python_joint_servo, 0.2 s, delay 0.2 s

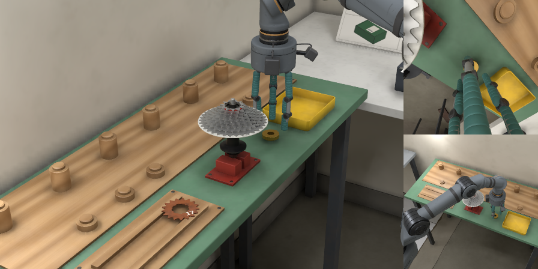R joints 35 -4 72 52 -17 66 -135, 615 -342 43, 0 1 -100, 100 -8 0, 54. Torso joints 865. Base. Camera -37 899 775, 50 -72 -48, -83 -55 -3
arm.servo_j([0.612, -0.073, 1.263, 0.905, -0.303, 1.147, -2.352])
arm.gripper.move(0.054)
torso.move(0.865)
base.move(0.000, 0.000, 0.000)

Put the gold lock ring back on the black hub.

arm.servo_j([0.607, -0.068, 1.331, 0.855, -0.296, 1.127, -2.347])
arm.gripper.move(0.050)
